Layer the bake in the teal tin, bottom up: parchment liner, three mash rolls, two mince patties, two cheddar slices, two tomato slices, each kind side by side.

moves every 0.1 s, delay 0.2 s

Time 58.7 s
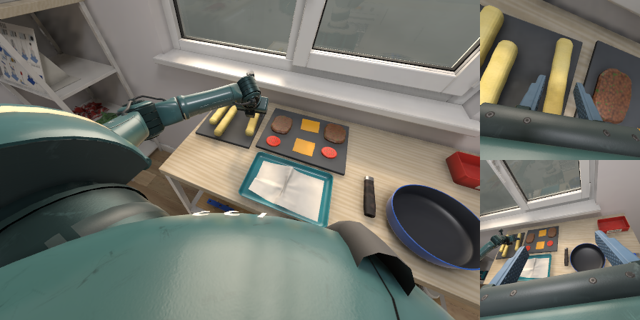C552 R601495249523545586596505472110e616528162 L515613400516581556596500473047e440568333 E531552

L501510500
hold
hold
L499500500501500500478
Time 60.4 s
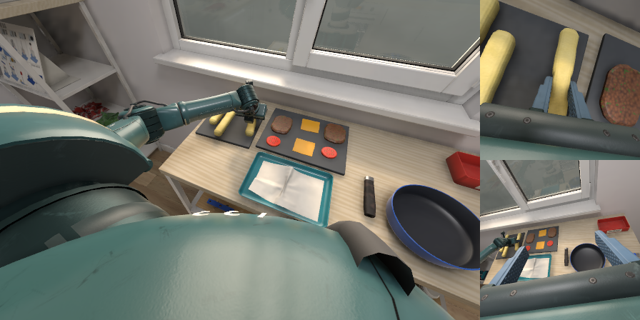C552 R601495249523545586596505472110e616528162 L514617399516581556596500473026e440569332 E531552

L501456496501503500500
L504463487500509500500
L508473477500515500500
L510486471500518500500
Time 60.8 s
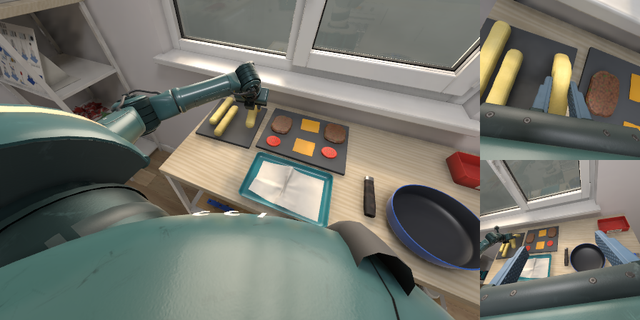C552 R601495249523545586596505472110e616528162 L515601399517581557596500471026e438564335 E531552

L511494470500519500500
L511499469500519500500
L510499469500519500500
L510500468500520500500e488496497
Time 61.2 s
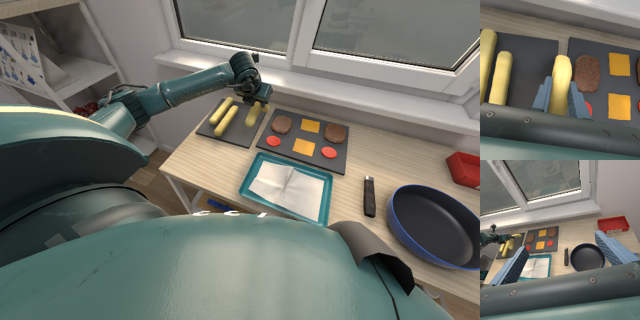C552 R601495249523545586596505472110e616528162 L518593388530581551586500449026e433561334 E531552

L510500469500520500500e489495498
L510499469500519499500
L510499469500519499500
L510499468500519500500
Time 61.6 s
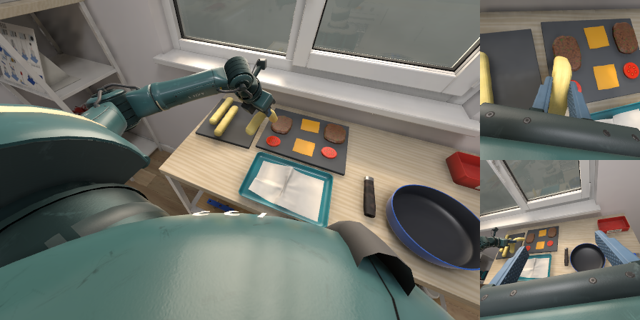C552 R601495249523545586596505472110e616528162 L523593375543581540568500427026e428560333 E531552

L509500468500520500500
L509500468500520500500
L509500468500519500500
L509499467500519500500
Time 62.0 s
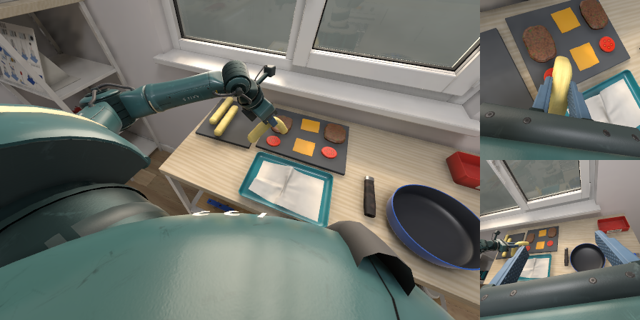C552 R601495249523545586596505472110e616527162 L527593362552581527546500411026e425560332 E531552

L509499467500519500500
L508499468500519500500
L508500468500519500500
L508500468500520499500
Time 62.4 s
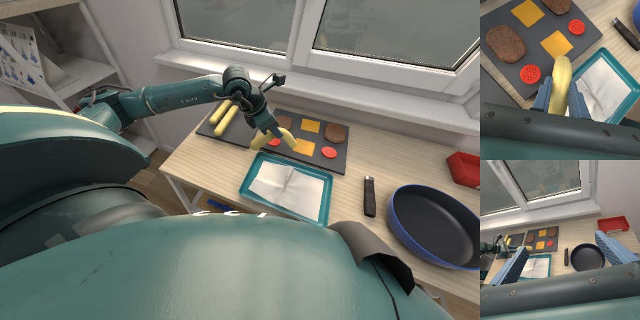C552 R601495249523545586596505472110e616527162 L531593349558581512520500402025e425560332 E531552

L508499468500520499500
L507499469500519500500
L507500470500518500500
L506501473500516500500
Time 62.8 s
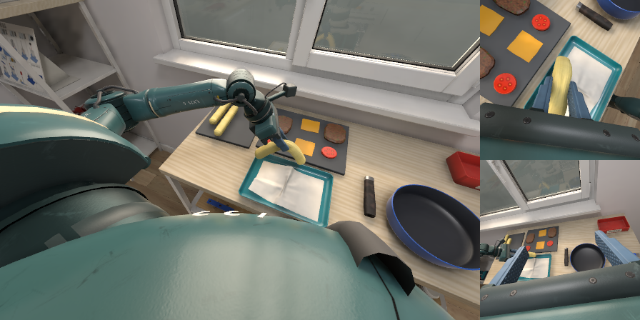C552 R601495249523545586596505472110e616527162 L534593335559581495491500400025e428561333 E531552

L505503476500514500500
L504507481500512500500
L503512484499510500500
L502514491
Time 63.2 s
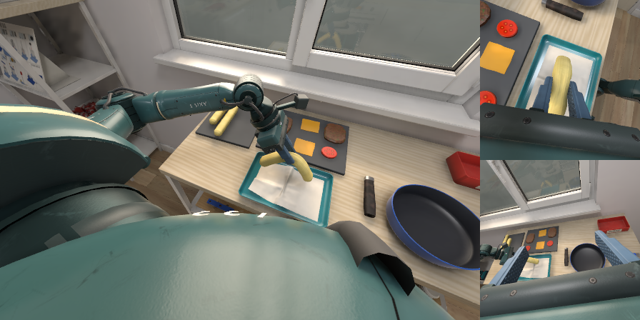C552 R601495249523545586596505472110e616527162 L537594324556581482468501405025e432563333 E531552

L501512495500502500500
L500507499
hold
hold
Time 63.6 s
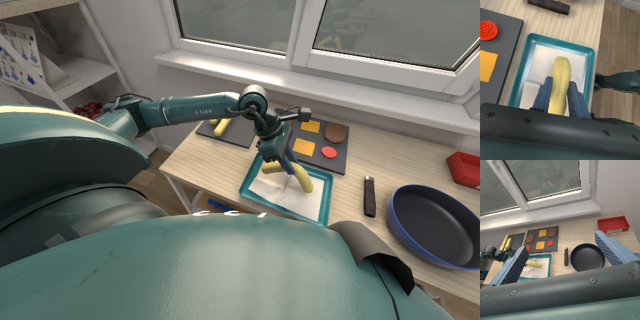C552 R601495249523545586596505472110e616527162 L538599319554581476459500409025e434565333 E531552

L500500500
hold
hold
hold
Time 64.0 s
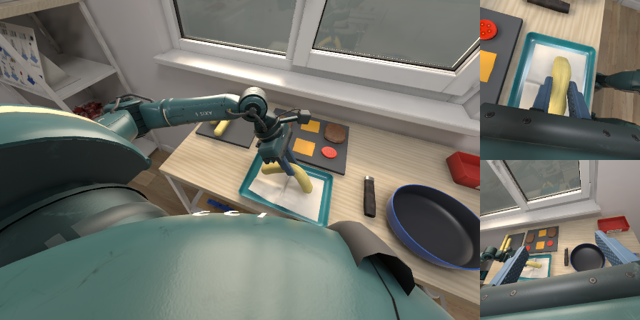C552 R601495249523545586596505472110e616527162 L538600319554581476459500409025e434565333 E531552

hold
hold
L500510500
L501521500
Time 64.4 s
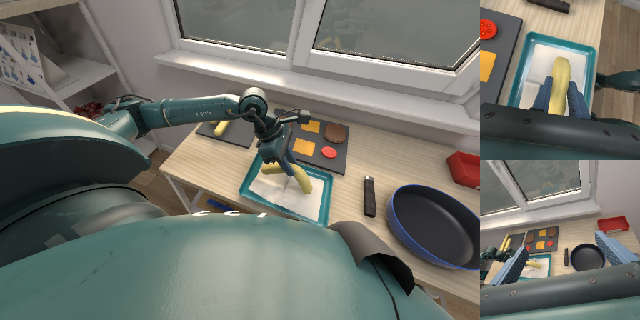C552 R601495249523545586596505472110e616527162 L538600319554581476459500409025e434565333 E531552

L501528500
L501529501
L500530501
L500530500
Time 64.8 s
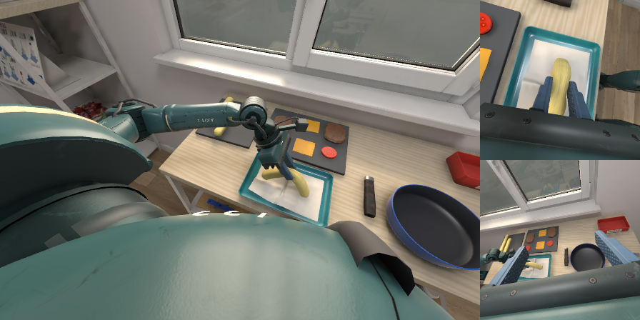C552 R601495249523545586596505472110e616527162 L538607319554581476459500409025e434568331 E531552

L500525500
L501519500
L501510500
L500504500500500500512
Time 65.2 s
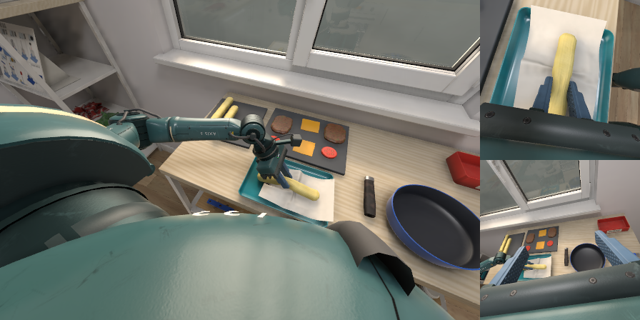C552 R601495249523545586596505472110e616527162 L538619319554581476459500409025e434573329 E531552

hold
hold
hold
hold
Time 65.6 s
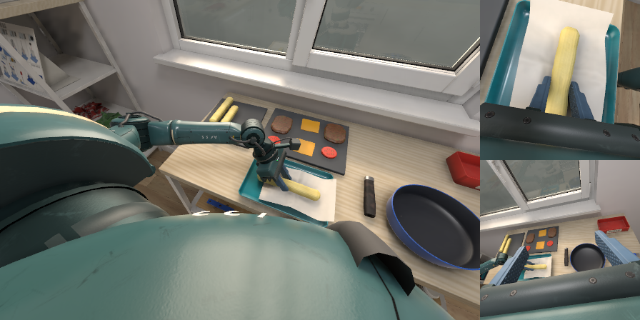C552 R601495249523545586596505472110e616527162 L538622319554581476459500409036e434574328 E531552

hold
hold
L499498501500500500517
L497496501
L492495504
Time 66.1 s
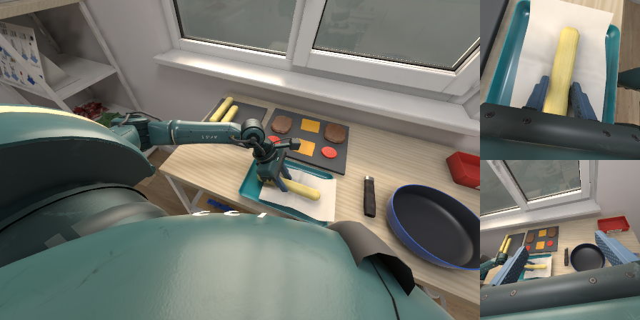C552 R601495249523545586596505472110e616527162 L538622320554581476459500409039e434574328 E531552

L486496506
L481497508
L480499509
L483503508
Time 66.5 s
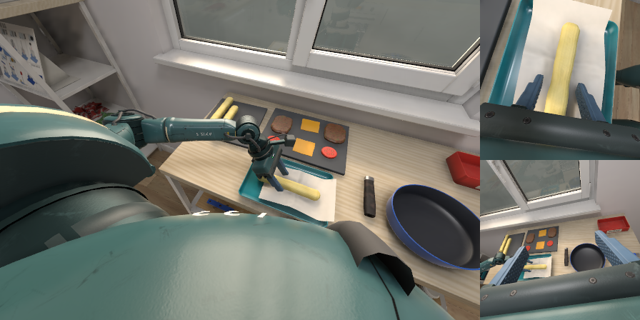C552 R601495249523545586596505472110e616527162 L534620321554581476459500409054e431572328 E531552

L487506505
L493505503
hold
hold
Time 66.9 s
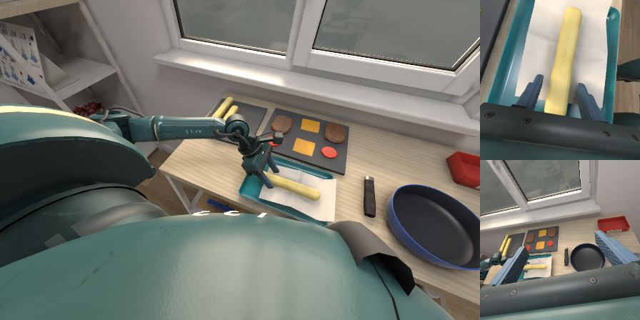C552 R601495249523545586596505472110e616527162 L527621324554581476459500409054e424570327 E531552

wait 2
L500501500
L500503500
L500504500
L500505500
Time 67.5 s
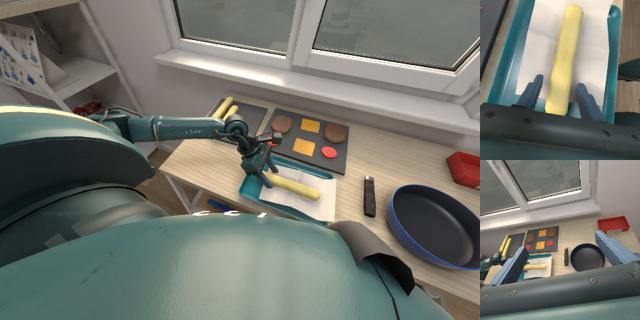C552 R601495249523545586596505472110e616527162 L527622324554581476459500409054e424570327 E531552

L500505500
L500505500
L500505500
L500500500
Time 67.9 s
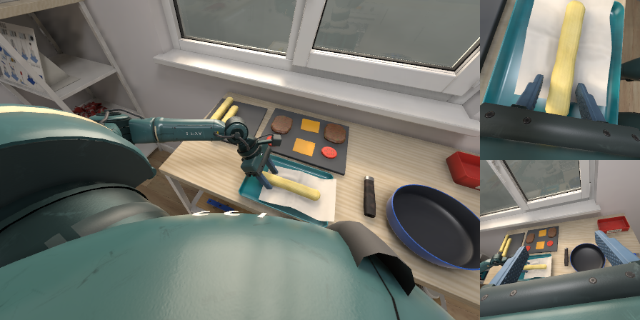C552 R601495249523545586596505472110e616527162 L527623325554581476459500409054e424570326 E531552

hold
hold
L500500499
hold
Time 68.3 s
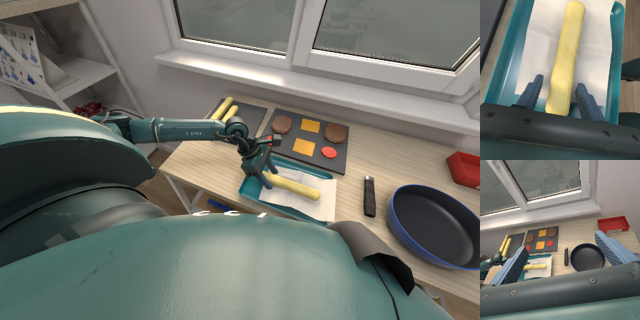C552 R601495249523545586596505472110e616527162 L527623325554581476459500409054e424570326 E531552

hold
L500502500
L499504500
L497504501
L494504502
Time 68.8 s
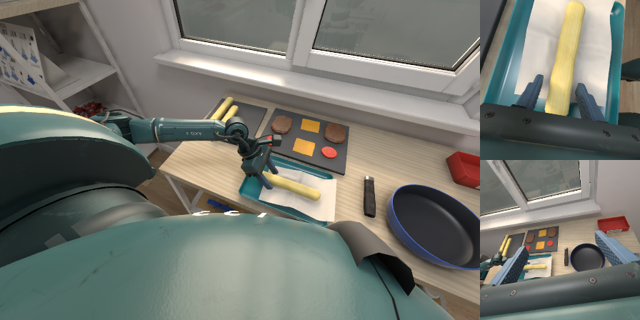C552 R601495249523545586596505472110e616527162 L527623325554581476459500409054e424571327 E531552

L491504503
L489504504
L487504505
L487504505
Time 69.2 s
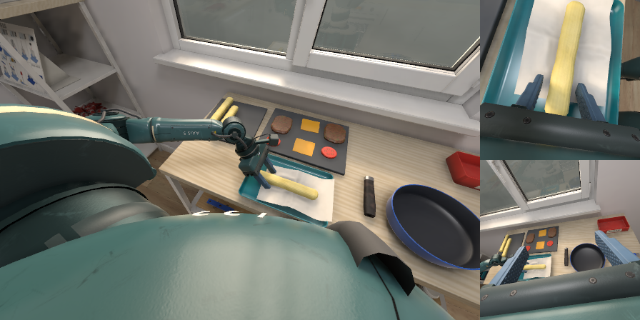C552 R601495249523545586596505472110e616527162 L525623325554580476459500409054e422570326 E531552

L488504505
L489504505
L491504504
L493504503
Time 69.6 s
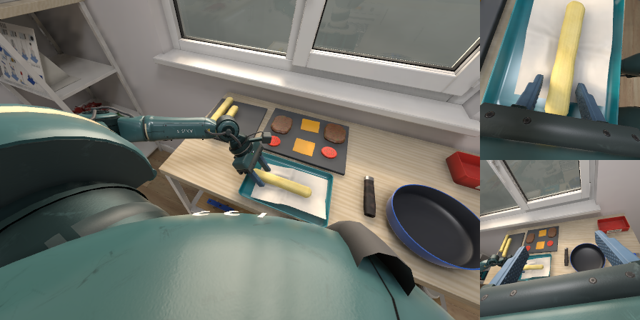C552 R601495249523545586596505472110e616527162 L521623327554580476459500409054e419568325 E531552

L495504502
hold
hold
hold
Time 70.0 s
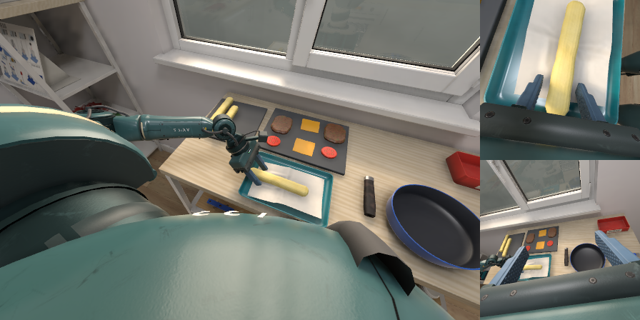C552 R601495249523545586596505472110e616527162 L519623328554580476459500409054e417567325 E531552

L497505501
L495505502
L493505503
L491505504
L491505504
L491505504
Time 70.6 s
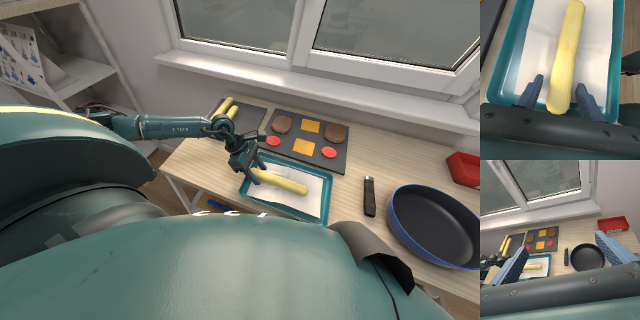C552 R601495249523545586596505472110e616527162 L517623329555580476459500409054e416567324 E531552

L492505503
L493505503
hold
hold
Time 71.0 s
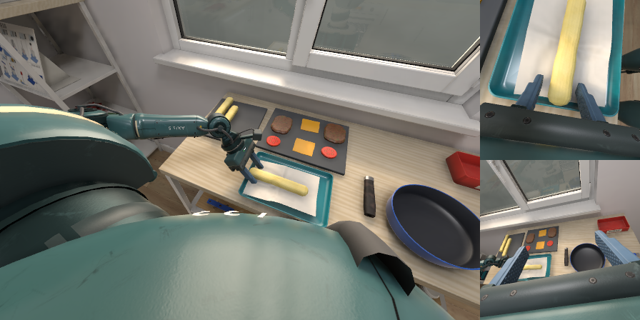C552 R601495249523545586596505472110e616527162 L515623330555580476459500409054e414565324 E531552

hold
L498490500
L497475502500499501490
L497460508500495500490
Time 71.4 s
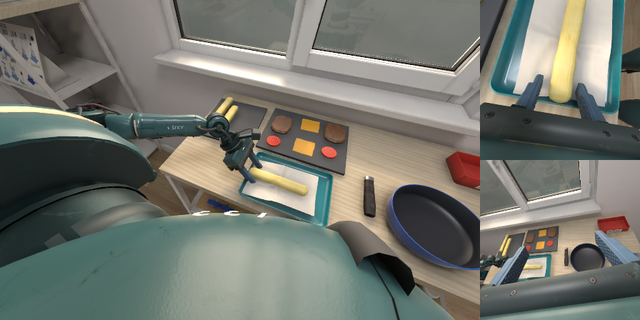C552 R601495249523545586596505472110e616527162 L514623331555580476459500409054e413565324 E531552

L494457515500490501500
L493466522500486501503
L491479527500483501500
L490491529499482500500
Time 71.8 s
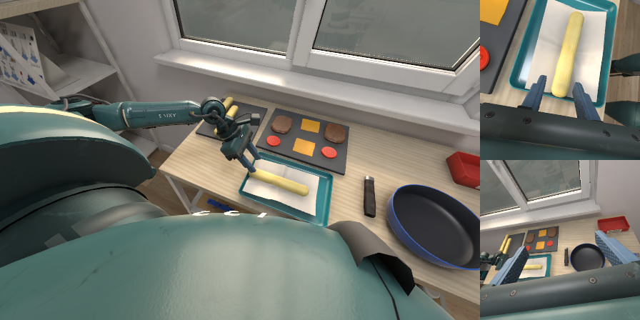C552 R601495249523545586596505472110e616527162 L512610333555581480466500406044e410559324 E531552

L489496530500481500500
L489499529500481500500
L489499529500481500500
L489499529499481500500
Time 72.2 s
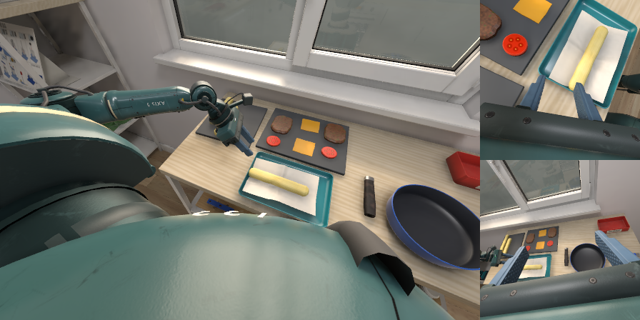C552 R601495249523545586596505472110e616527162 L508604345558581494491499400047e406554322 E531552

L489500529499481501500
L489500529500481501500
L489499529500481500500
L488499529500481500500
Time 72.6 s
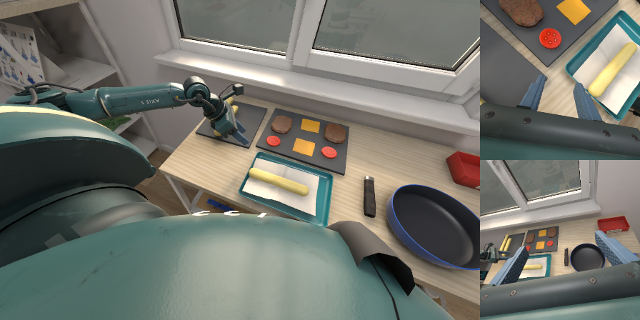C552 R601495249523545586596505472110e616527162 L504603357557581510518499402047e404552321 E531552

L487499529500481501500
L487499529500481501500
L488499529500481501500
L488499529500481500500
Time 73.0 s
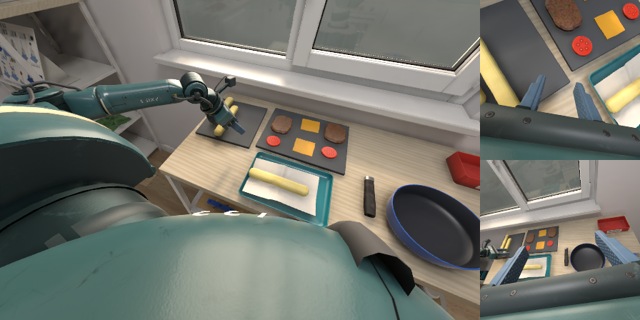C552 R601495249523545586596505472110e616527162 L499603369552582525545499410047e404552321 E531552

L487499529500481500500
L487500529500481500500
L487500528500481501500e508501506
L487501528500481501500
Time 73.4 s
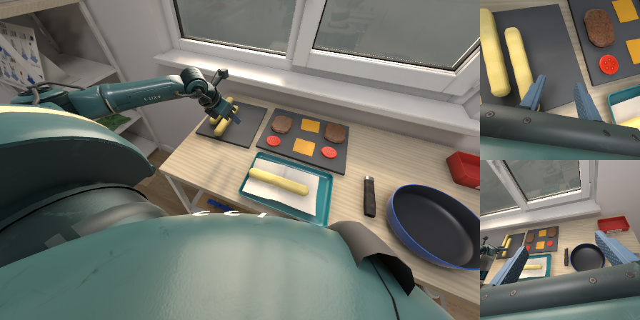C552 R601495249523545586596505472110e616527162 L493602381543582538567499426047e405553322 E531552

L487502527500481501500
L488506524499483500500
L489509522500485500500
L493512515500490500500
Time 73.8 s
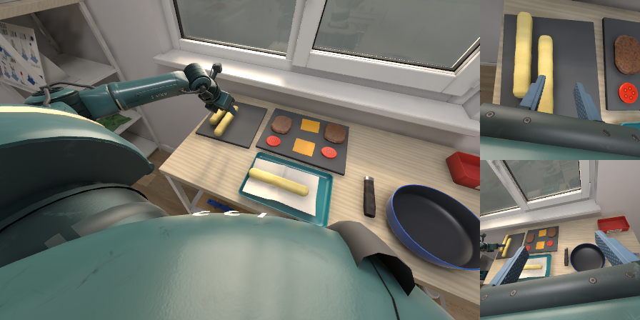C552 R601495249523545586596505472110e616528162 L488603393530582548585499447047e409555325 E531552

L496514508500494501500
L498509503
hold
hold
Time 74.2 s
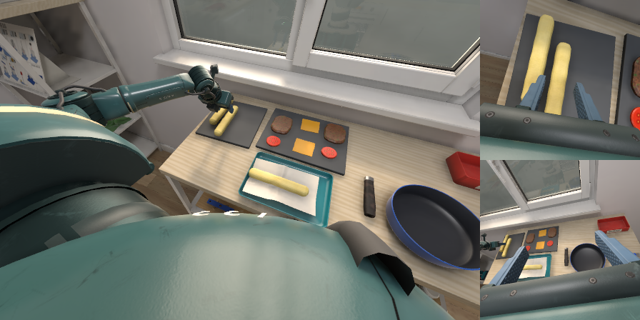C552 R601495249523545586596505472110e616528162 L485607399522583552592499461047e413557326 E531552

hold
L502509499501500500497
L504518498
L504523497
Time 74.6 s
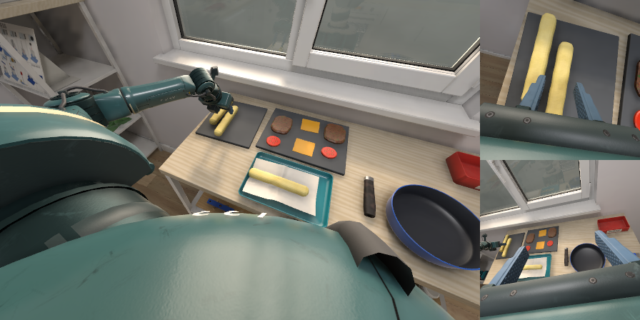C552 R601495249523545586596505472110e616528162 L484608400522582552592500462047e413558326 E531552

L502522499501499499500
L500520500
L500516500500500500500
hold
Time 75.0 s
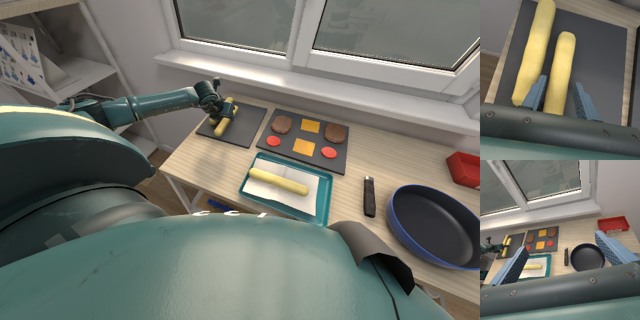C552 R601495249523545586596505472110e616528162 L485618399522582553593500462044e414561325 E531552

L500503500
L500500500
L500500500500500500481
hold
hold
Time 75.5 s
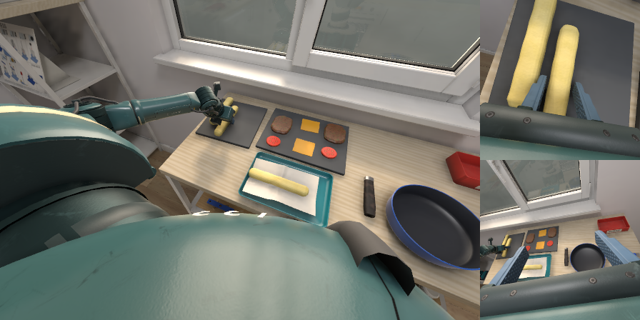C552 R601495249523545586596505472110e616528162 L485621399522582553593500462044e415563325 E531552

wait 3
L500500500500500500497
hold
hold
L500492500
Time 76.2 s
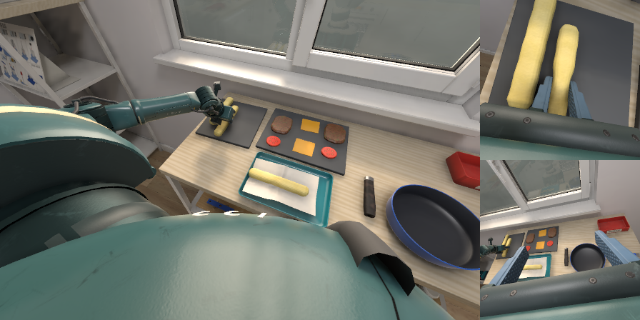C552 R601495249523545586596505472110e616528162 L486621399522582553593500462026e415563325 E531552

L500482500
L500469500
L500461500
L500455499500501500500
L502454495500503500500
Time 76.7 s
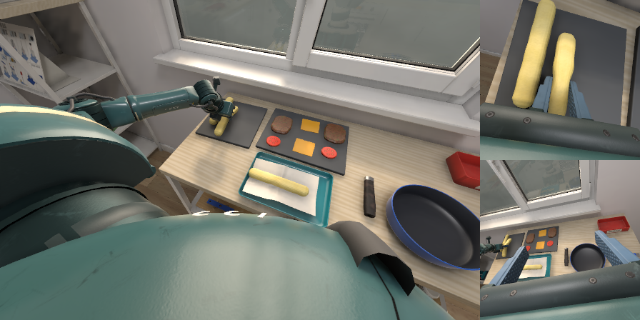C552 R601495249523545586596505472110e616528162 L486614399522582553593500462026e414560325 E531552

L509462484500509500500
L515474472500515500500
L519487465500518500500
L520495463500519500500
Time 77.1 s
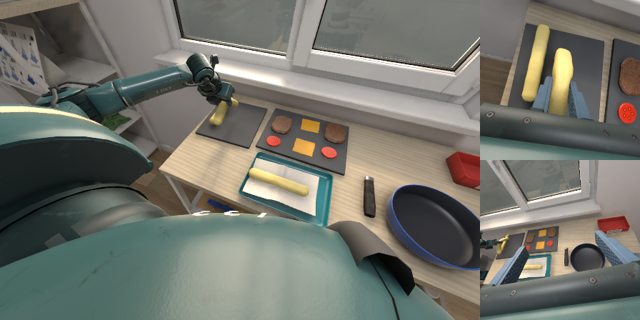C552 R601495249523545586596505472110e616528162 L487596396525582552590500457026e411555326 E531552

L520500462500520500500
L520500462500520500500e493493497
L520500462500520500500e495495498
L520499462500520499500
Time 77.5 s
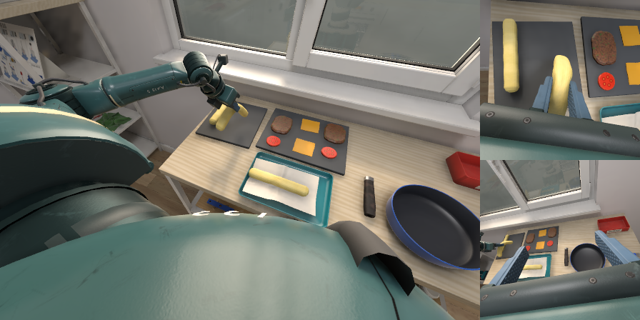C552 R601495249523545586596505472110e616528162 L495593381538582543575500434026e407552324 E531552

L519500462500520499500
L519500462500520500500
L519500461500520500500
L519499461500520500500
